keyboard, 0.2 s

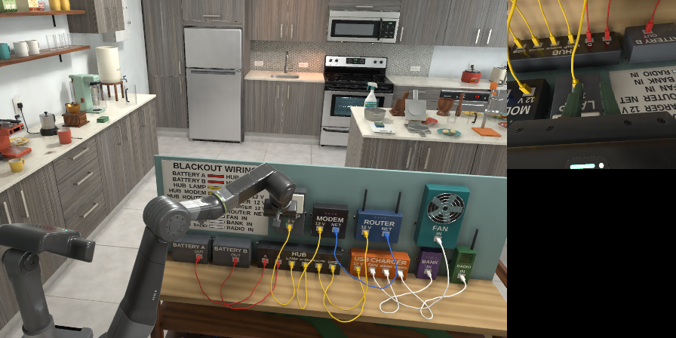R 109 725 1190, 5 88 48, -99 0 12, 25. Base. Camera 983, 1 40 92, 100 -2 0

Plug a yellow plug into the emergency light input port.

> a37 r7 s28 l1 z40
